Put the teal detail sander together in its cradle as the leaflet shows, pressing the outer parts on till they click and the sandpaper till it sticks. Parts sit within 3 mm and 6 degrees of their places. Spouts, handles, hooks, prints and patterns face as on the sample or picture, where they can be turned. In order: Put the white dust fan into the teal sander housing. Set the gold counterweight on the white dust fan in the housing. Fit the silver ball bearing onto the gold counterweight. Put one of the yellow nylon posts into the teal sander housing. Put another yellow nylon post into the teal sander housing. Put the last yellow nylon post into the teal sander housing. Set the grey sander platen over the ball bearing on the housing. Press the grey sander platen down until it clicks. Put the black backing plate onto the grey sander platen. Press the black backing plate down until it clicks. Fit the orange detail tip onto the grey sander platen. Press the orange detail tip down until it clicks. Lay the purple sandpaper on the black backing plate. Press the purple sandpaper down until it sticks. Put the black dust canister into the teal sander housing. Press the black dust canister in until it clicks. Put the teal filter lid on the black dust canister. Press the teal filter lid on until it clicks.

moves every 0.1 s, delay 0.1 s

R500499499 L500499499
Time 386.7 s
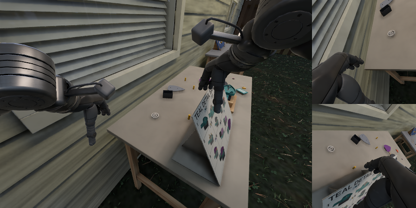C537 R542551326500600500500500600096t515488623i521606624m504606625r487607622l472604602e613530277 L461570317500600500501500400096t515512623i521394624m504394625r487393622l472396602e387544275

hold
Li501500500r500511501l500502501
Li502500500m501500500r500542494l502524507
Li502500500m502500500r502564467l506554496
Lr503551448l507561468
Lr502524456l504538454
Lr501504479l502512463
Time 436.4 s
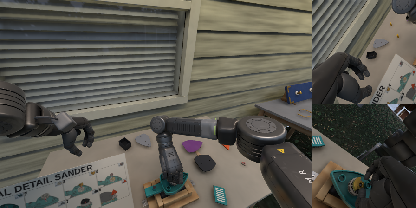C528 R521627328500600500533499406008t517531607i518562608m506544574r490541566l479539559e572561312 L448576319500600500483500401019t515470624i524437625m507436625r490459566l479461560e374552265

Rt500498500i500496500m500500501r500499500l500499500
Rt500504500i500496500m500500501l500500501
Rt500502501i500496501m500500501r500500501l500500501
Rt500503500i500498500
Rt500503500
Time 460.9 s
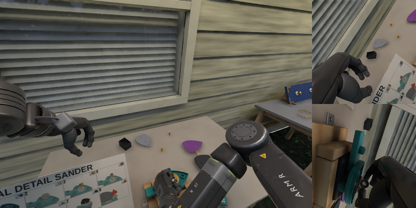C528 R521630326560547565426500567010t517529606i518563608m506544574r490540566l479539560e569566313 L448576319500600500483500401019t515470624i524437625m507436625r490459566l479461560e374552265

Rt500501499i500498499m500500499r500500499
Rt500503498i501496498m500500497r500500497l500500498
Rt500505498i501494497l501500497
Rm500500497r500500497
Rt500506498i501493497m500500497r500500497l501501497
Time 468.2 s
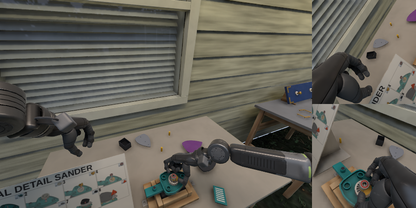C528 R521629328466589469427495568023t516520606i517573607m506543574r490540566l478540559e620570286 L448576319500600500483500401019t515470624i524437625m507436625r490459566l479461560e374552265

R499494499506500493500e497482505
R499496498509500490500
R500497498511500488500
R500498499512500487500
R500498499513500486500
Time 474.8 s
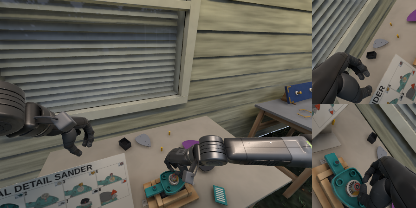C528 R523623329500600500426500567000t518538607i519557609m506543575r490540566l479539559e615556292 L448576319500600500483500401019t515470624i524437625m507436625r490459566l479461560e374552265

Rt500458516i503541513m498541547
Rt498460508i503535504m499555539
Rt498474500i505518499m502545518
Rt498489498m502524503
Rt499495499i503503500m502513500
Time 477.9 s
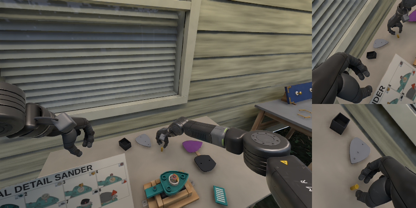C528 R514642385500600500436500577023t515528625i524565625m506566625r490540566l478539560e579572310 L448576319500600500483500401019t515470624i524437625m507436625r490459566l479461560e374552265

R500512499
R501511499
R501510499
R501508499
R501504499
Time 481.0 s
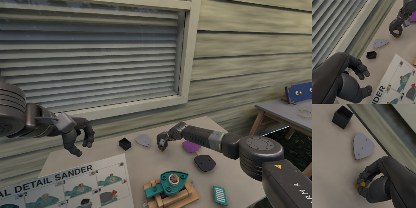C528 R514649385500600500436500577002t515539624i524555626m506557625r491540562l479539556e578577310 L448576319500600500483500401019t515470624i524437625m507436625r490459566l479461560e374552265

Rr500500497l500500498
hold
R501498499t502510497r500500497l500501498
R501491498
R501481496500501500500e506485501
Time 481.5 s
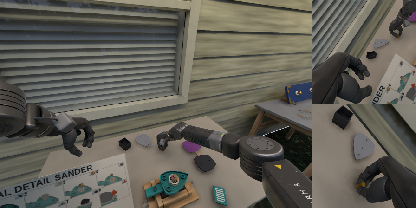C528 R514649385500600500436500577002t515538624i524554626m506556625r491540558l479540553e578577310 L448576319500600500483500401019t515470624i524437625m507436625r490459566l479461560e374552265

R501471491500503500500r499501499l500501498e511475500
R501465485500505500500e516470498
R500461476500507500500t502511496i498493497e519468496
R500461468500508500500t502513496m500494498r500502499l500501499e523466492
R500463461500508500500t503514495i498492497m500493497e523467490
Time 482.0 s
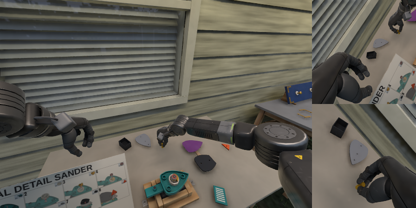C528 R513633377500600500443500582002t515538624i524554626m506556625r490541557l478541551e584565309 L448576318500600500483500401019t515470624i524437625m507436625r490459566l479461560e374552265

R501470456499508500500t503515495e520473490
R501477452499508500500r500501499e520479489
R501482450499508500500i497491496e517484490
R500487448499508500500e512487492
R499492448499507500500
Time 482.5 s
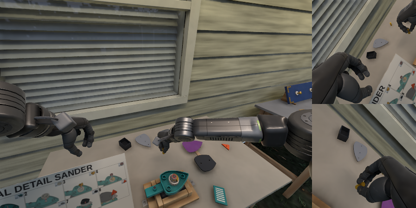C528 R513620354500600501455499589001t515539624i524554626m506556625r490543556l478542551e595552304 L448576319500600500483500401019t515470624i524437625m507436625r490459566l479461560e374552265

R500499447500507500500
R500505451500507500500
R500511464499506500500
R500514478499504500500e496506503
R500511490 Le499500499
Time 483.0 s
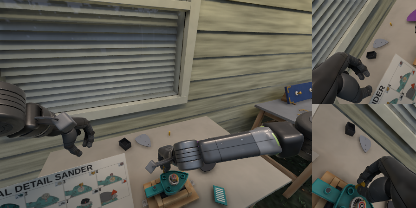C528 R513624332500600501466499594002t515539624i524555626m506556625r490543556l478542550e598553303 L448577319500600500483500401019t515470624i524437625m507436625r490459566l479461560e374553265

hold
hold
hold
hold
hold
hold
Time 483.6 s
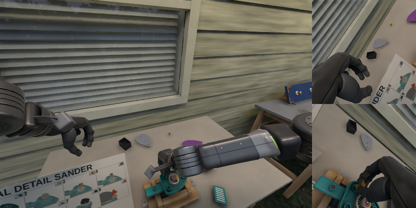C528 R513624330500600500466500594002t515539624i524555626m506556625r490543556l478542550e597553303 L448576319500600500483500401019t515470624i524437625m507436625r490459566l479461560e374552265

R501500499
hold
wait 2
R501503499501500500500t501514495
R501506499502500500500
R501509499e497503502
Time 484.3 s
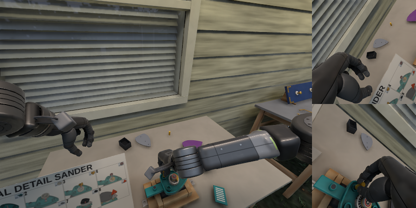C528 R513625330500600501466499594002t515539624i524555625m506556625r490543556l478542550e597553303 L448576319500600500483500401019t515470624i524437625m507436625r490459566l479461560e374552265

R501509499e499503501
R501509498 Le500501501
R502511498
R502511498
Ri499492498
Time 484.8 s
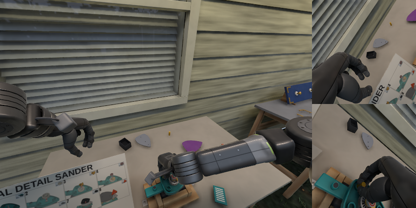C528 R512629331500600503466497594001t514539624i523554625m506556625r490543556l478542550e597556305 L448576319500600500483500401019t515470624i524437625m507436625r490459566l479461560e374553266

R502507499
hold
hold
R502504499t501507498i499497499m500496499
R501501500t500499500i499500500m500499500
R501501500i500501500m500501500
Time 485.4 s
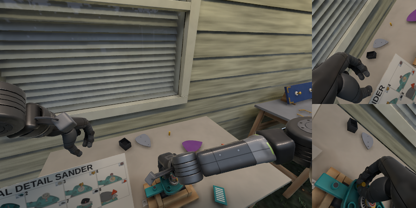C528 R513629331500600503466497594001t515539624i525553626m506556625r490543556l478542550e597556305 L448576319500600500483500401019t515470624i524437625m507436625r490459566l479461560e374553266

Rt500498500i500502500m500502500
Rt500499500i500503500m500503500
R501499499t500498500i500503500m500504500
R501492499t500492500i500512500m500510500r500499504l500499503
R501483500t501491500i500515499m500511500
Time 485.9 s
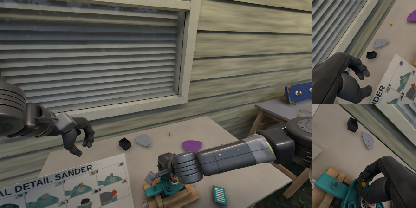C528 R513629330500600502466498594007t514536624i525557626m506559625r490543556l478542550e597556304 L448576319500600500483500401019t515470624i524437625m507436625r490459566l479461560e374553265

R501478500i499509499m500506501r500498507l501498506e501483497
R501479499i499502500l500499503
R501486499r500500504
R501494499m500499500r500500502l500500502
Ri500499500r500500502
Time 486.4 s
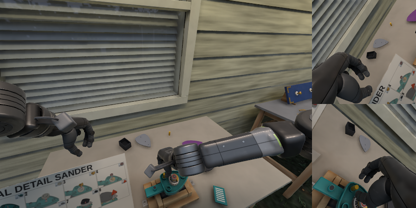C528 R513620330500600502466498594026t515527624i524568626m506567626r490541563l478540556e598550303 L448576319500600500483500401019t515470624i524437625m507436625r490459566l479461560e374553265

hold
Rr500500502l500500502
R503498501500498500500
R508495503500494500500
R515492506500490500500l501500501
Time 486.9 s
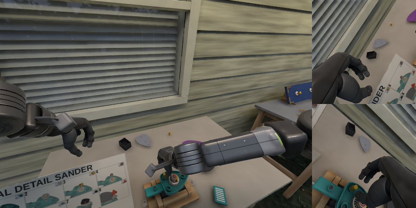C528 R513620331500600502464498593025t515527624i524567626m506567626r490541566l478540559e598550303 L448576319500600500483500401019t515470624i524437625m507436625r490459566l479461560e374553265

R520490508500486500500
R522490510500483500500
R524490512500481500500
R525491513500481500500
R526492513500481500500
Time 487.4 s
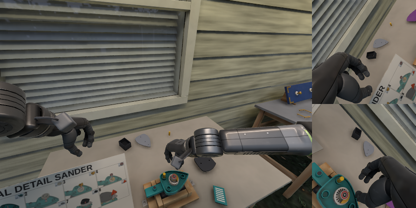C528 R523615336500600502440499580025t515527624i524567626m506567626r490541566l479540560e610548294 L448576319500600500483500401019t515470624i524437625m507436625r490459566l479461560e374553265

R526494512500481500500e516495483
R527495513500481500500e515500485
R527495513500481500500e512507489
R527496513500481500500e510511492
R526498513500480499500
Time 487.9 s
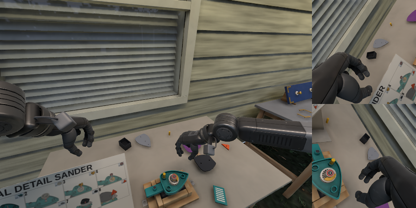C528 R537613343500600501417499556025t515527624i524567626m506567626r490541566l479540560e619548285 L448576319500600500483500401019t515470624i524437625m507436625r490459566l479461560e374553265

R526499513500480499500
R526499513500480500500
R526500512500481500500
R526501512500481500500
R525502512500481499500
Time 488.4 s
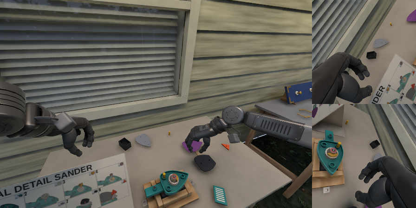C528 R552613350499600501402499522025t515527624i524567626m506567626r490541566l479540560e621556285 L447576319500600500483500401019t515470624i524437625m507436625r490459566l479461560e374553265

R524504512500481499500
R523507512500482499500
R519510510500484500500e489507511
R513512506500489500500e491505509
R507510502500494500500
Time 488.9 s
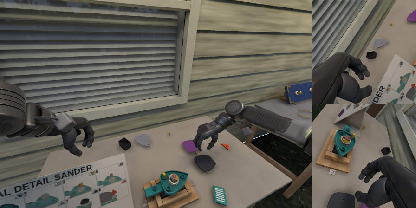C528 R562616356499600500400499495025t515527624i524567626m506567626r490541566l479540560e617560290 L447576319500600500483500401019t515470624i524437625m507436625r490459566l479461560e374553265

hold
R500500499
hold
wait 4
R499498499
hold
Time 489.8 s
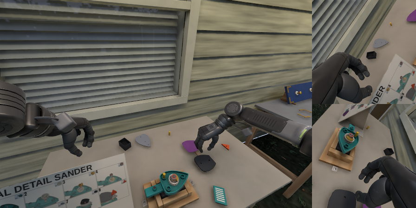C528 R563619356500600500400500492025t515527624i524567626m506567626r490541566l479540560e615562291 L447576319500600500483500401019t515470624i524437625m507436625r490459566l479461560e374553265

hold
hold
B500500502
B500498508
B499497518
B499495528
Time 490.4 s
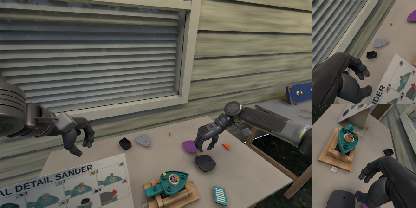C528 R563618356500600500400500492025t515527624i524567626m506567626r490541566l479540560e615561291 L448576319500600500483500401019t515470624i524437625m507436625r490459566l479461560e374553265

B498493538
B498491545
B498490553
B498488561
B497487567
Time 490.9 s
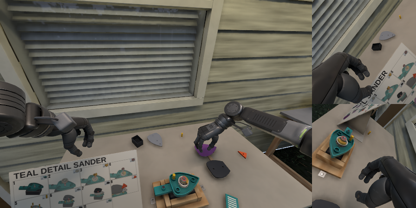C528 R563618356500600500400500492025t515527624i524567626m506567626r490541566l479540560e615561291 L448576319500600500483500401019t515470624i524437625m507436625r490459566l479461560e374553265

B497486573
B498486576
B498485580
B497485583
B497485582
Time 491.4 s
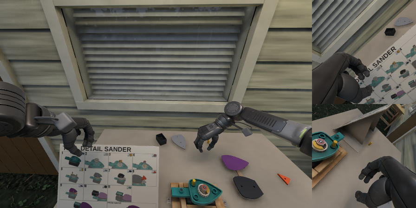C528 R563618356500600500400500492025t515527624i524567626m506567626r490541566l479540560e614561294 L448576319500600500483500401019t515470624i524437625m507436625r490459566l479461560e373553261

B497484582
B497484583
B497485581
B498486575
B498486571
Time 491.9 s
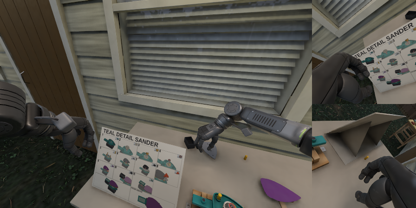C528 R562618356500600500400500492025t515527624i524567626m506567626r490541566l479540560e615561292 L447576319500600500483500401019t515470624i524437625m507436625r490459566l479461560e373553265

B498487565
B498489558
B498491552
B498492544
B498493535
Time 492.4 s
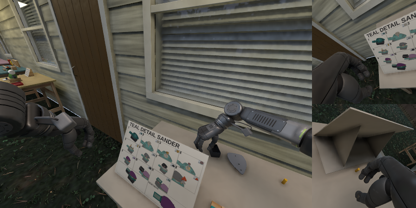C528 R562619356500600500400500492025t515527624i524567626m506567626r490541566l479540560e615561291 L447576319500600500483500401019t515470624i524437625m507436625r490459566l479461560e373553265

B499495525
B499497516
hold
hold
hold
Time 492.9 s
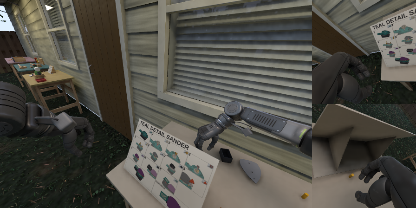C528 R563619356500600500400500492025t515527624i524567626m506567626r490541566l479540560e615561291 L447576319500600500483500401019t515470624i524437625m507436625r490459566l479461560e373553265

hold
hold
hold
R490502498500499500500t500501500i500499500m500499500
R479506498500498500500
R468516498500497500500
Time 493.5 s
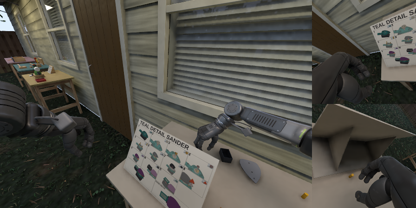C528 R561619356500600500400500491025t515527624i524567626m506567626r490541566l479540560e615562292 L447576319500600500483500401019t515470624i524437625m507436625r490459566l479461560e373553265

R465525498500496500500
R468536497500496500500e483515513
R477539498501496500500e485516510
R486536498501497500500e487516509
R494527499
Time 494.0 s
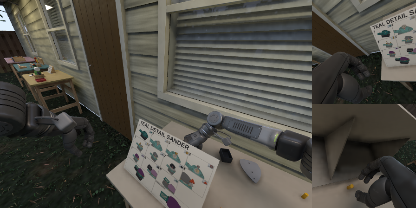C528 R546634355500600500401500485024t515528624i524566626m506566626r490541566l479540560e607568298 L448576319500600500483500401019t515470624i524437625m507436625r490459566l479461560e374553265

R499516499500499500500
hold
hold
hold
R501504499
